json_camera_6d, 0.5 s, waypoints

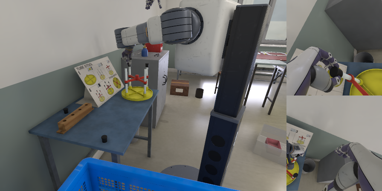R 72 -621 1146, -1 91 41, -78 -26 57, 96, tips 15 -12 123, 21 106 124, 4 106 125, -13 107 122, -28 104 102. L -109 -251 1294, -2 91 42, 32 40 -86, 16, tips 15 -32 123, 23 -64 124, 5 -62 124, -10 -43 56, -22 -42 51. Base. Camera 1273, 1 -91 -41
{"right": {"position": [0.072, -0.621, 1.146], "rotation": [-0.626, 0.313, -0.714, -0.780, -0.263, 0.568], "gripper": 0.096, "thumb": [0.015, -0.012, 0.123], "index": [0.021, 0.106, 0.124], "middle": [0.004, 0.106, 0.125], "ring": [-0.013, 0.107, 0.122], "little": [-0.028, 0.104, 0.102]}, "left": {"position": [-0.109, -0.251, 1.294], "rotation": [0.948, -0.119, 0.296, 0.318, 0.400, -0.859], "gripper": 0.016, "thumb": [0.015, -0.032, 0.123], "index": [0.023, -0.064, 0.124], "middle": [0.005, -0.062, 0.124], "ring": [-0.010, -0.043, 0.056], "little": [-0.022, -0.042, 0.051]}, "base": [0.000, 0.000, 0.000]}

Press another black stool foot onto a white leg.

{"right": {"position": [0.070, -0.621, 1.150], "rotation": [-0.626, 0.313, -0.714, -0.780, -0.260, 0.570], "gripper": 0.096, "thumb": [0.015, -0.012, 0.123], "index": [0.021, 0.106, 0.124], "middle": [0.004, 0.106, 0.125], "ring": [-0.013, 0.107, 0.122], "little": [-0.028, 0.104, 0.102]}, "left": {"position": [-0.110, -0.251, 1.296], "rotation": [0.948, -0.119, 0.296, 0.318, 0.399, -0.860], "gripper": 0.001, "thumb": [0.018, -0.057, 0.113], "index": [0.022, -0.051, 0.120], "middle": [0.005, -0.051, 0.119], "ring": [-0.011, -0.044, 0.055], "little": [-0.021, -0.041, 0.051]}, "base": [0.000, 0.000, 0.000]}
